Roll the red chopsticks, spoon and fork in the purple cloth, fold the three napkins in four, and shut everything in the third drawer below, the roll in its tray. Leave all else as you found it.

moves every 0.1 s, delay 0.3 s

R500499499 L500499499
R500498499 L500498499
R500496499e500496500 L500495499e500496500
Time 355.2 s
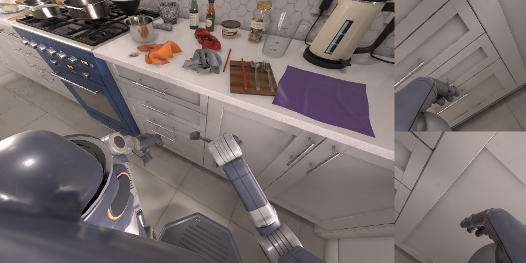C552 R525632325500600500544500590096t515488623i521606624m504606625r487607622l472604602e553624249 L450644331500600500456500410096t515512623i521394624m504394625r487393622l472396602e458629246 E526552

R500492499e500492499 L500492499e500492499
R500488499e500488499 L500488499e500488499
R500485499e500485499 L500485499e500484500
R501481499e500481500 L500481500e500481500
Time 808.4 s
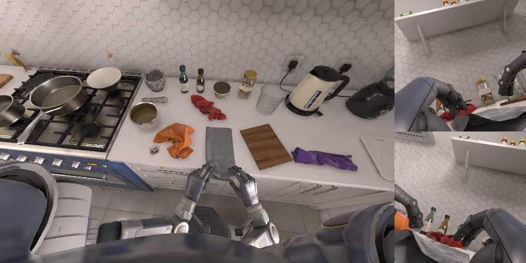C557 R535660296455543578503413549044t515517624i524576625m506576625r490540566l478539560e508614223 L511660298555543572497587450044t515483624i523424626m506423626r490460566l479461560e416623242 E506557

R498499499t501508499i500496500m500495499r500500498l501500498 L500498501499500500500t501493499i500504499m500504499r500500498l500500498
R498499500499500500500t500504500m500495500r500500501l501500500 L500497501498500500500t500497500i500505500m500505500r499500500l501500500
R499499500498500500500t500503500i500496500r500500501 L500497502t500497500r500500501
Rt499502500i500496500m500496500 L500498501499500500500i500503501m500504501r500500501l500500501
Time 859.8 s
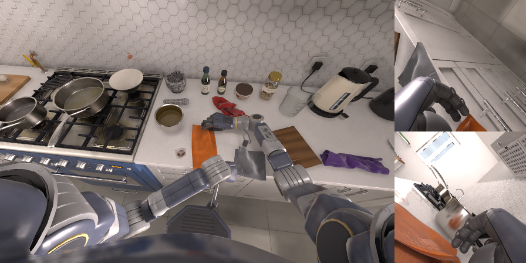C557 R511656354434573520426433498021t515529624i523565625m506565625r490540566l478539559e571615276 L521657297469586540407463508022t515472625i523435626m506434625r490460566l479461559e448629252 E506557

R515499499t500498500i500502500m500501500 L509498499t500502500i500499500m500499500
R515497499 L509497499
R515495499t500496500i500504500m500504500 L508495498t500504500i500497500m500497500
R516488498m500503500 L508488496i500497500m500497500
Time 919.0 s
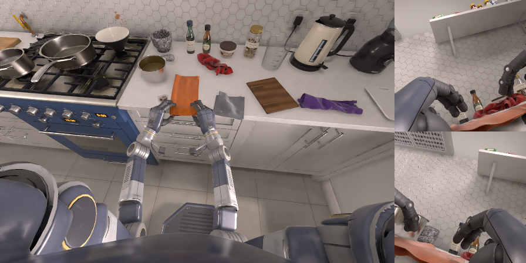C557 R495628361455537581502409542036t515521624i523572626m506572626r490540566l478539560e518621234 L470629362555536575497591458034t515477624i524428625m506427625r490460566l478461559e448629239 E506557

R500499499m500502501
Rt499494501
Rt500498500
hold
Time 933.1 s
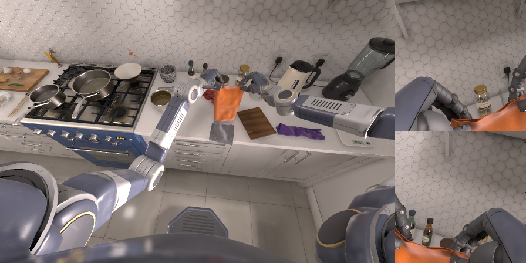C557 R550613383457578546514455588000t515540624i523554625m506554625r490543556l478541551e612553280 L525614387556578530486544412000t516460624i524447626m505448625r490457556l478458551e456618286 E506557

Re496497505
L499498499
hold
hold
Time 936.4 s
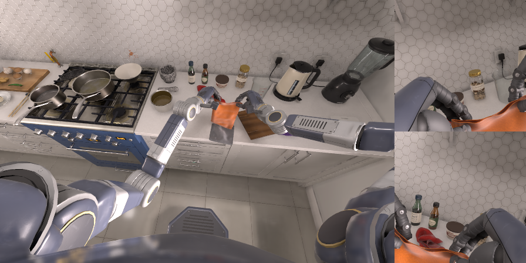C557 R547630372456578544515458589000t515540624i523554625m506554624r490543556l478541551e613561279 L522631377555579528485542410000t516460624i524447626m505448625r490457556l478458551e452624274 E506557

R497510486499500500500e502513493 L497511485499501500500
R496511485498500500500e501507496 L497511486498501500500
R497511486497500500500e501504497 L496511487497500500500
R497512486496499500500e501502498 L497512487496500501500
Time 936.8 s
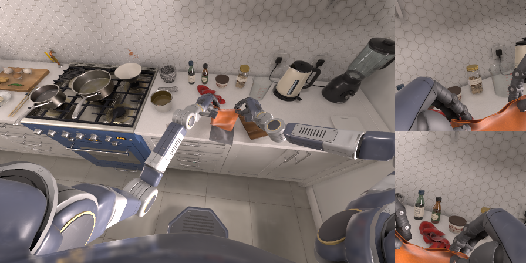C557 R547635367456579544516459590000t515540624i523554625m506554624r490543556l478541551e614566276 L522636371555579527485541410000t516460624i524447626m505448625r490457556l478458551e451627267 E506557

R497512486496500501500 L497512486496500501500
R497511487496500501500 L497511486496500501500
R497511487496500500500 L497511486496500500500
R498511486496500500500 L497511487496500500500
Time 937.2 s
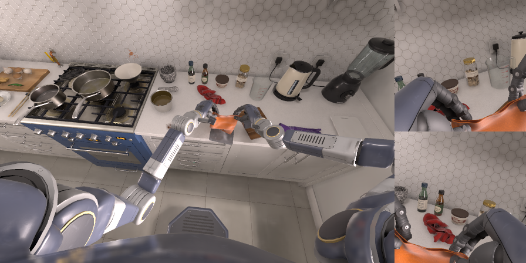C557 R546640361456580540515463591000t515540624i523554625m506554624r490543556l478541551e615568274 L521641365555580523484537409000t516460624i524447626m505448625r490457556l478458551e449628263 E506557

R497511486496500501500 L497511487496500501500
R497512487495500501500 L497512487495500501500
R497513489494500501500 L497513488494500501500
R498513491492500501500 L498513491492500501500
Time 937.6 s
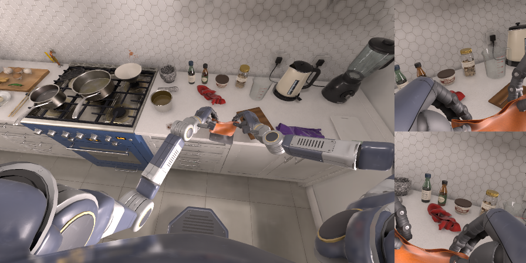C557 R545646355455582535516468593000t515540624i523554625m506554624r490543556l478541551e615569274 L520647359554582519484532407000t516460624i524447626m505448625r490457556l478458551e448629259 E506557

R498512493491500501500e494486515 L498513493491500502500
R498509495492500501500e493487515 L498509496492500502500
R499506497494500501500e495492510 L498506497494500501500
L499502498
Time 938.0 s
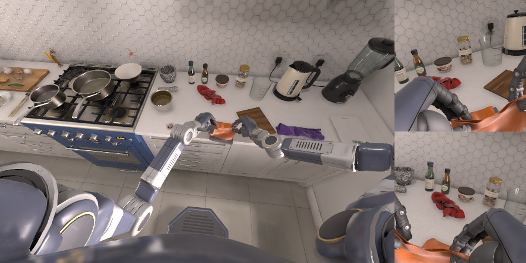C557 R544651350454584528517477596000t515540624i523554625m506554624r490543556l478541551e614569275 L519653354553584511483523404000t516460624i524447626m505448625r490457556l478458551e448629257 E506557

hold
R499499498
hold
L499500499
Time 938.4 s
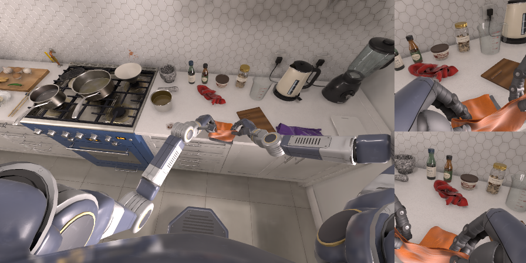C557 R544654349452585520517486598000t515540624i523553625m506554624r490543556l478541551e613565279 L519656353551586503483514402000t516460624i524447626m505448625r490457556l478458551e448629258 E506557

hold
R499500500
hold
hold
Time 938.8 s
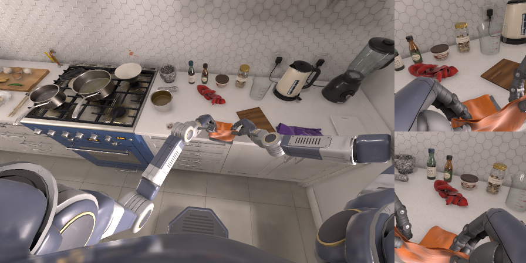C557 R544654349452585520517486598000t515540624i523553625m506554624r490543556l478541551e613565279 L519655353551586503483514402000t516460624i524447626m505448625r490457556l478458551e448629258 E506557

hold
R499500501 L499500501
R499501504498499500500 L500500504498500500500
R500504508497499500500 L500501508497499500500
R501506512496500500500 L501503512496499501500
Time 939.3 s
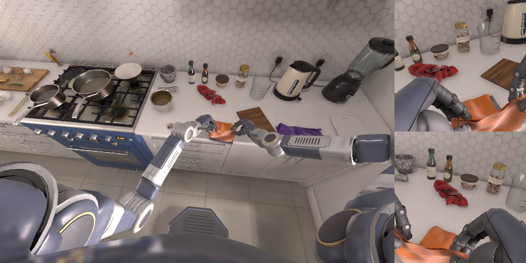C557 R544655349452585520517486598000t515540624i523553625m506554624r490543556l478541551e612565279 L519656353551586503483514402000t516460624i524447626m505448625r490457556l478458551e448629258 E506557

R501506514495499500500 L501503513495499501500
R502506515495499500500 L501503514495499500500
R502507515495499500500e486493517 L501504513495499500500
R501508514495499501500e484496518 L501505513495499501500
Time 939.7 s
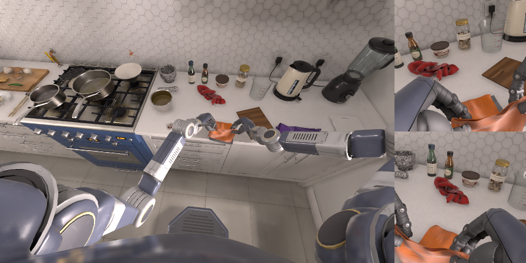C557 R544657353452586515516491598000t515540624i523553625m506554624r490543556l478541551e609563284 L519657357550586500484509402000t516460624i524447626m505448625r490457556l478458551e450627265 E506557

R501508514496499501500 L501505512496499501500
R502509513496499500500 L501506512496499501500
R502508513496499500500 L502507512496499501500
R501508513496499500500 L502507512497498500500
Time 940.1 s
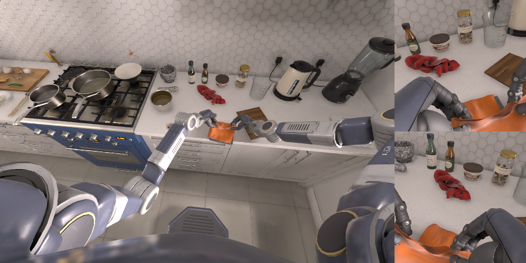C557 R545660359451587509514498599000t516541623i523554625m506554624r490543556l478541551e605562289 L520659362550586494485502401000t516460624i524447626m505448625r490457556l478458551e452625271 E506557

R501509514497499500500 L501507512497498500500
R501509514497499500500e491516504 L501507512496499501500
R501509513497499500500e491519503 L501507512497499501500
R502509512497500500500e492521500 L501508511498499500500
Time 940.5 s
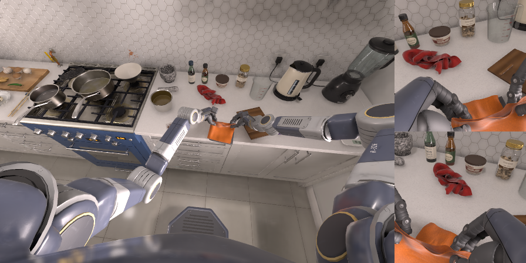C557 R546664365450587502512504599000t516541623i523554625m506554624r490543556l478541551e600564292 L521662368549586490487496401000t516460624i524447626m505448625r490457556l478458551e454623278 E506557

R501510511498500500500e492525498 L501510509498499500500
R501511511499500500500 L501510509
R502512510499500500500 L501511508499500500500
R502512510499499500500 L501511508499500500500
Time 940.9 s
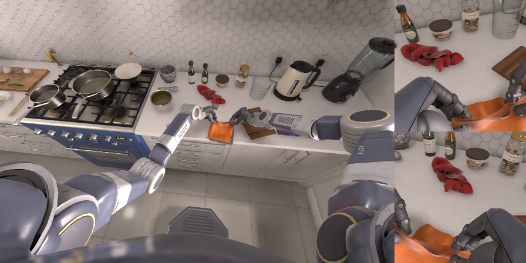C557 R547669371450586497511509599000t516541623i523554625m506554624r490543556l478541551e597572293 L522666373549586487489491401000t516460624i524447626m505448625r490457556l478458551e457619284 E506557

R501512510499499500500 L501511508499499500500
R501511510 L501511509499499500500
R501511510499500500500 L501511508499499500500
R501510509 L501509507499499500500
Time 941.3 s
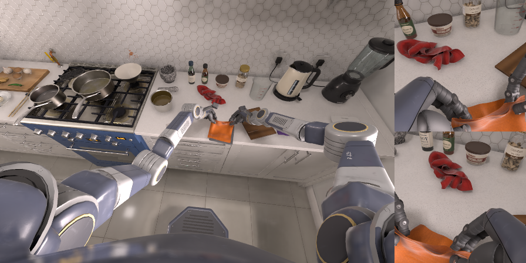C557 R548675377449586495510512599000t516541623i523554625m506554624r490543556l478541551e591585293 L523672378549586485489488401000t516460624i524447626m505448625r490457556l478458551e460614291 E506557

R500507506 L500506504
R500504502 L500503502
R499501500
R499499499500500499500 L499499498
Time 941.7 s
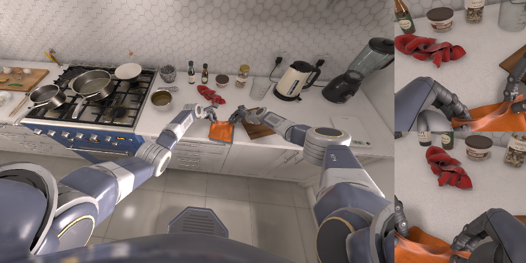C557 R549680381449586493509514599000t516541623i523554625m506554624r490543556l478541551e584590294 L524676381549586484490487401000t516460624i524447626m505448625r490457556l478458551e463610295 E506557

hold
R499497498500500500500
R499498498
hold
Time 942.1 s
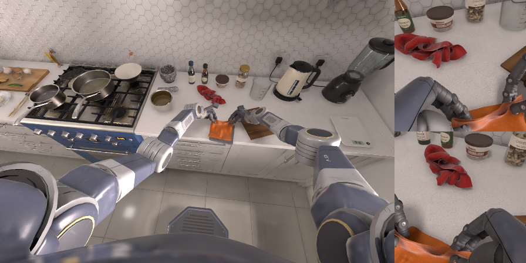C557 R549682382449586493510514599000t516541623i523554625m506554624r490543556l478541551e581592294 L524678382549586484490487401000t516460624i524447626m505448625r490457556l478458551e464608296 E506557

hold
hold
hold
R499498497 L499499498
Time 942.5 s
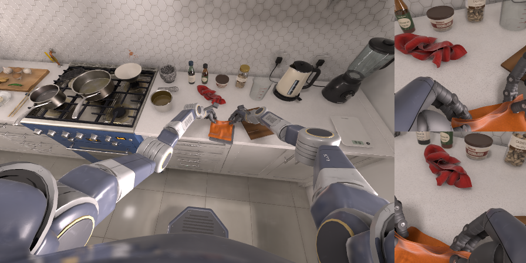C557 R549681382449586493509514599000t516541623i523554625m506554624r490543556l478541551e581592294 L524678382549586484491487401000t516460624i524447626m505448625r490457556l478458551e464608296 E506557

R499497496
hold
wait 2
Rt501517493i499491496m500493496r500500501 Lt502482493i498511496m500507496r500500501l500500501
R499498499t500507497i500497498m500498498r500498503l500500503 L499498499t501491497i499504498m500502498r500500503l501501503
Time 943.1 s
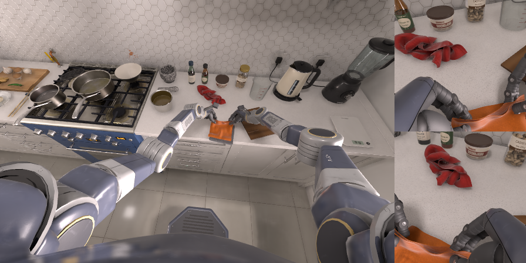C557 R549681381449586493510514599000t516541623i523554625m506554624r490543556l478541551e582591294 L524678382549586484491487401000t516460624i524447626m505448625r490457556l478458551e464608296 E506557

R499498500t499497500i500504500m501504500r500499505l501498507 L499498500t500502500i499496499m501495500r500501505l501502507
R499498500501500500500t499493501i500506500m500506501r500498505 Lt499504501i499495500m501495501r500502505l500502505
R499499500t499489501i500508500m500508501l500499503 L499499500t499510501i500491500m501491501
R499499500501500500500t499492501r500500502l500500502 L499499500501500500500t499507500i500494500m500495500r500500502l500500502
R499498500501500500500t500495500i500504500r500500502l500500502 L500498501t500506500i500495500m500495500r500500502
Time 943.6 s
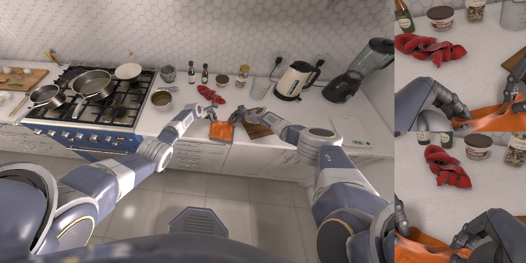C557 R549681382449586493510514599000t516541623i524555625m506555624r490542559l478541554e582591294 L524678383549586484491487401000t516460624i524446625m506446625r490457559l479460554e464608297 E506557

R499498501502500500500t500497500i500503500m500503500r500500502 L500498501502500500500
R499498502503500500500r500500502 L499497502503500500500t500503500i500497500m500497500r500500502l500500501
R499498503503500499500r500500502 L499497503503500500500m500498500
R500497505503500499500 L499497505503500500500r500500502
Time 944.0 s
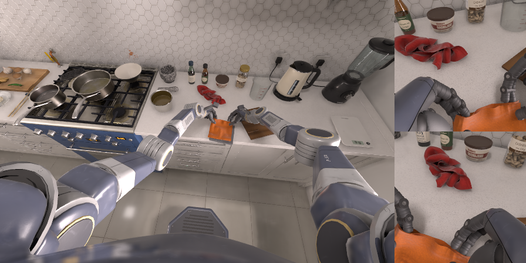C557 R549681383449586494509512599017t515531624i524563625m506563625r490541563l479539558e581592294 L524678384549586484490487401016t515469624i524438625m506438625r490458563l478460558e465607298 E506557

R499497505504500500500t500499500 L499497505504500499500r500501501l501500501
R499497505505500500500e493509497 L499497505505500499500
R499497505506500499500e492510497 L499497505506500500500r500501501
R500497505506500499500e490507499 L500496505506500500500
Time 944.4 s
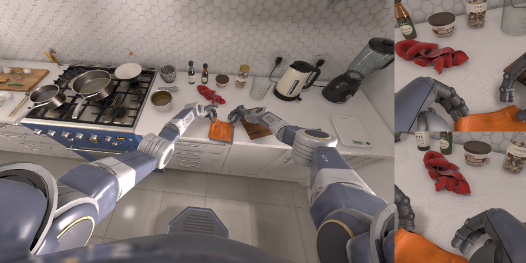C557 R549681385450586498509508599021t515529624i524565625m506565625r490541565l479539559e579593295 L524677386549587488490492401021t515471624i524435625m507435625r490459565l478460559e465605299 E506557

R500496505506500499500t500499500i500502500m500501500 L499495505506500499500t500502500i500499500m500498500
R500495504506501500500 L499493505506500499500
R499491504506500500500t500497500i500503500m500503500 L498491504506500499500t500503500i500497500m500497500
R500483502506500499500 L497484501506500499500
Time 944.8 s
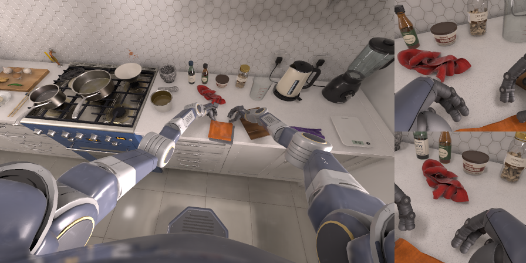C557 R549680389450587505509500600021t515528624i524565625m506565625r490541566l479539559e576596293 L525677390549587495490500400021t515471624i524435625m507435625r490460566l479461560e466605299 E506557

R502475499506500499500t500496500i500503500m500504500 L495477499505500499500t500503500i500496500m500497500
R502471496505500500500 L495474497505500500500
R502470495505500500500t500497500i500504500m500503500 L495473497505500500500t500503500i500497500m500497500
R501471496505500500500 L495473497505500499500
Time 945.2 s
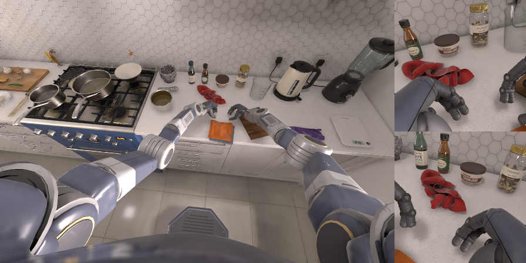C557 R549677391451586512509491599027t515526624i524568625m506568625r490541566l479539559e579597291 L524673393551586502490509401027t515474624i524432625m507432625r490460566l479461560e465607297 E506557

R501473497505500500500 L495474498505500499500
R501478498504500499500 L495480499504500499500
R500484498 L496486499503500500500
R499491498501500500500 L498492499
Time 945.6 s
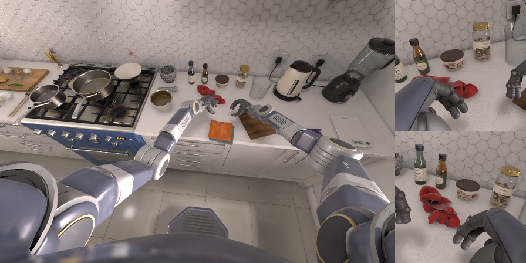C557 R551665391451585519510484598034t515523624i524572625m506571625r490541566l479539559e591592287 L522661393551586509490516402033t514477624i524429625m507429625r490460566l479461560e461613292 E506557

R499496499
hold
hold
hold
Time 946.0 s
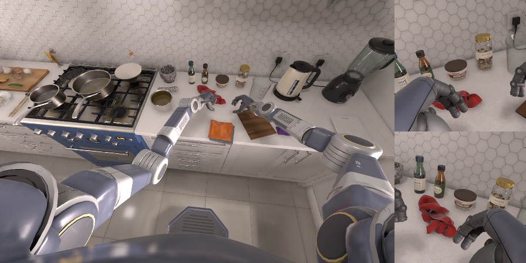C557 R551658391452585523510480597034t515522624i524572625m506572625r490541566l479539559e596588286 L521655393551585513490521403034t514478624i524429625m507428625r490460566l479461560e459615289 E506557

hold
R502495496501499499500 L500497497
R507492492501497499500 L501495496500501502500
R513486488502495498500 L502492495500501504500
R519481483503492497500 L503489494501502506500t501499500m500501500
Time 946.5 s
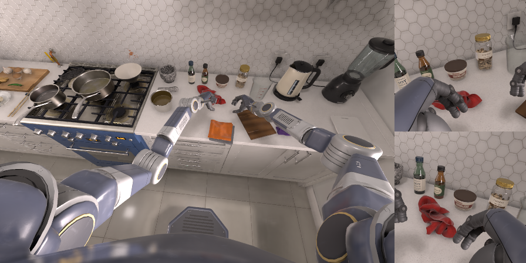C557 R551658391452585523510479597034t515522624i524572625m506572625r490541566l479539559e596588286 L521655393551585513490521403034t514478624i524429625m507428625r490460566l479461560e459615289 E506557

R524476479504490495500e522494479 L504487492501502507500i500501500
R527474477504489495500e522493476 L504485492501502508500i500499500
R528473476504489495500e520494475 L504484492501502508500t500495500i500502500m500502500r500500499l500500499
R528473476504489495500e517495475 L504484492501502508500t500499500m500501500r499500500l500501500
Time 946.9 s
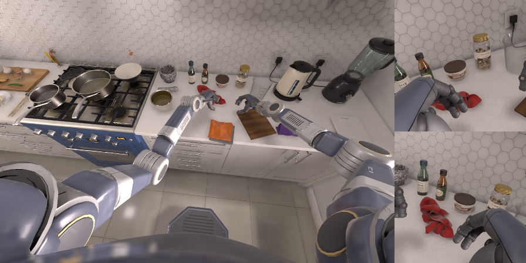C557 R558651385453586521500476597034t515522624i524572625m506572625r490541566l479539559e605586278 L522652391545588512487520403034t515477624i524429625m507429625r490460566l479461560e460615288 E506557

R527472476504489495500e515494477 L504485491501502509500t500496499m500502499
R527472476504489495500e513494479 L503485491501503509500t500501500m499500500
R527473476504488495500e512492480 L504485491501503508500m499500500
R527473476504488495500e510492482 L505484492501502509500m500500501r501500500
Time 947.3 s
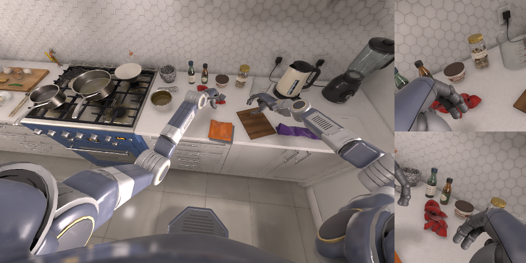C557 R569642377457588520484471594034t515522624i524572625m506572625r490541566l479539559e612584269 L524646388536592512482520404029t515474624i524430625m507430625r490460566l479461559e461615289 E506557

R525473474505488496500e509493482 L507485491501502510500
R524474472505488496500 L510486489502503510500t500501500
R522475470506488496500 L514487486503504511500
R520474468506488496500 L517487485504504513500
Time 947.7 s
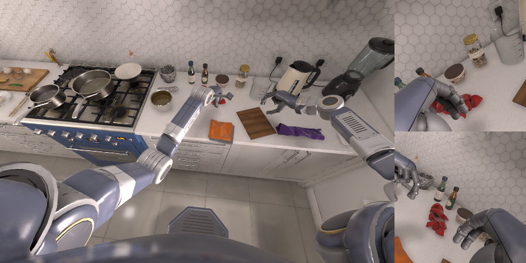C557 R582630366460590519466467588034t515522624i524572625m506572625r490541566l479539559e618580259 L526640385524596513476519405029t515475624i524431625m506431625r490460566l479461560e463614290 E506557

R518475466506487496500e506492480 L519489484504505514500
R517475465507487496500e506490481 L520489483504505514500
R517475465507487496500 L520489483505504514500
R517476466506487496500 L520489484505504514500
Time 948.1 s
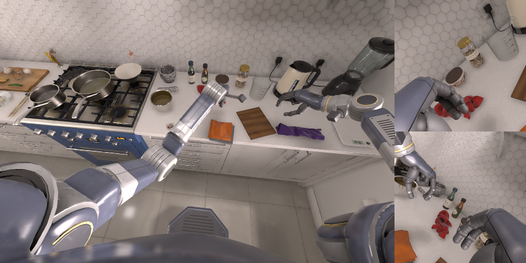C557 R592619354463591520449462577034t515522624i524572625m506572625r490541566l479539559e621578248 L531635380507598516468518407030t515476624i524431625m506431626r491460566l479461560e467611292 E506557

R515479470505488497500 L518490485504504512500
R513481474505490498500 L515491488503504510500
R508486481503493498500 L510494491502503508500
R504492488502495499500 L505496494502501505500
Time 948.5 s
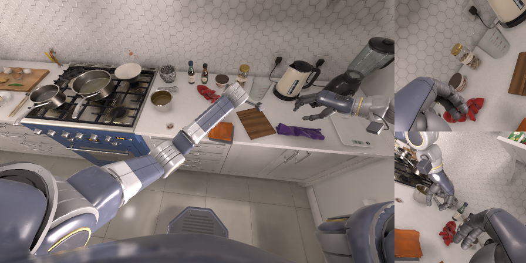C557 R600609339465591523432459561034t515522624i524572625m506572625r490541566l479539559e623575239 L539630374488596523458516411030t515476624i524431625m506431626r491460566l479461560e474607293 E506557

R501496494 L502498496
hold
hold
L498499499
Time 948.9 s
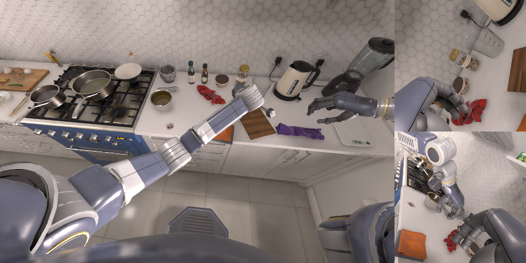C557 R605603331465590524425457550034t515522624i524572625m506572625r490541566l479539559e623573236 L544627370477593528453514413030t515476624i524431625m506431626r491460566l479461560e478604294 E506557

R498499499
Re501496502
hold
hold
B502500500
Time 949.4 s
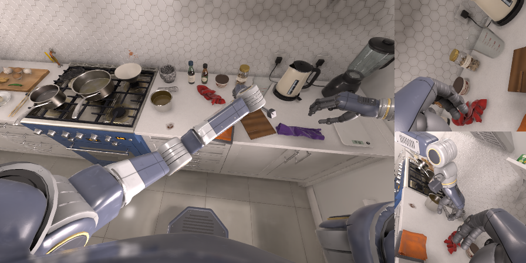C557 R605602331464590524425457550034t515522624i524572625m506572625r490541566l479539559e623573235 L545627370477593528453514413030t515476624i524431625m506431626r491460566l479461560e478604294 E506557

B509501500
B518503500
B528504500
B536505500
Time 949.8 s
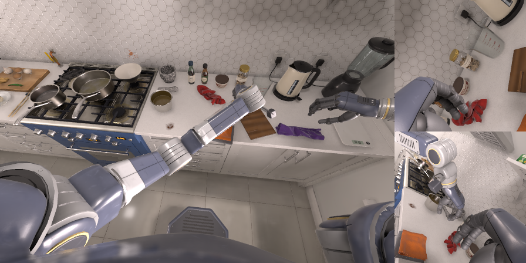C557 R605602331464590524425457550034t515522624i524572625m506572625r490541566l479539559e623572236 L545627370477593528453514413030t515476624i524431625m506431626r491460566l479461560e478604294 E506557

B543505500
B547506499
B550507499
B550507500
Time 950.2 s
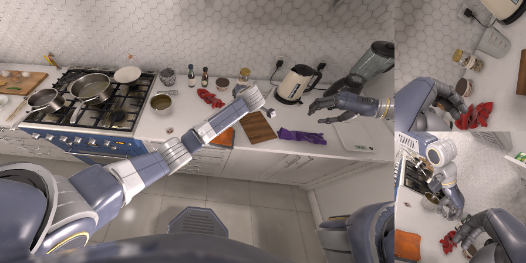C557 R605602332464590524425457550034t515522624i524572625m506572625r490541566l479539559e623572238 L544627371477593528453515413030t515476624i524431625m506431626r491460566l479461560e478604296 E506557

B549506500
B546506500
B541506500
L499499498 B535505500
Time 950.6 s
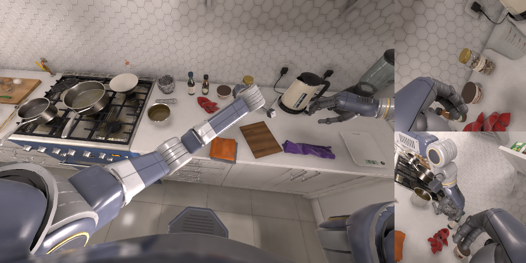C557 R605603331464590523425457550034t515522624i524572625m506572625r490541566l479539559e623572238 L545628370477593528453514413030t515476624i524431625m506431626r491460566l479461560e478604296 E506557

B527503500
B518502500
hold
hold
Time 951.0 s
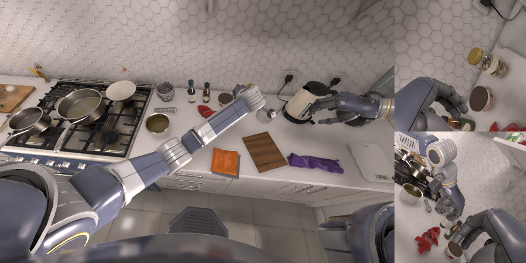C557 R605603330464590523425457550034t515522624i524572625m506572625r490541566l479539559e623572234 L545628369477593528453514413030t515476624i524431625m506431626r491460566l479461560e478604292 E506557

hold
hold
hold
hold
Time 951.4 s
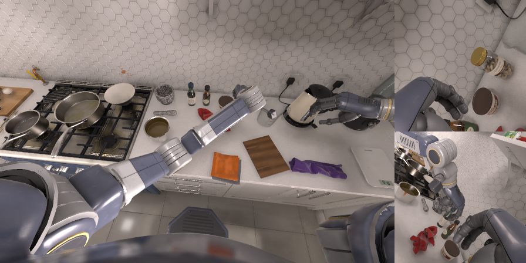C557 R605602330464590523425457550034t515522624i524572625m506572625r490541566l479539559e623572233 L545628369477593528453514413030t515476624i524431625m506431626r491460566l479461560e478604292 E506557

hold
hold
hold
hold
